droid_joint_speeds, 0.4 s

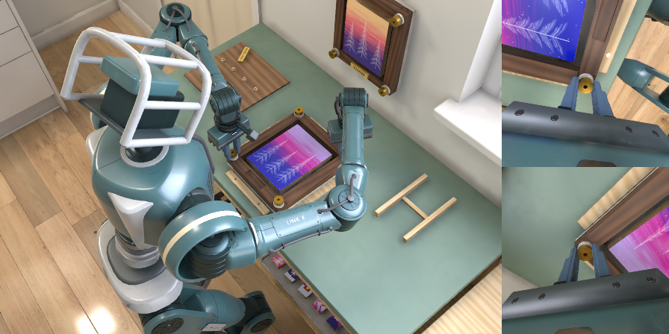R joints 79 10 -77 66 -105 95 165, 545 -31 60, 1 0 -100, -93 36 0, 23. L joints 94 45 -103 140 85 -82 -164, 272 139 61, -1 1 -100, -98 -18 1, 23. Torso joints 347. Base. Camera -62 -739 1261, 24 54 -81, 87 -49 -7

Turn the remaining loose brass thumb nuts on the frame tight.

[0.06, 0.02, -0.12, 0.01, 0.09, -0.08, -1.90, 0.65, -0.09, 0.02, 0.07, 0.00, -0.04, -0.05, 1.92, 0.65, 0.005, 0.000, 0.000, 0.000]
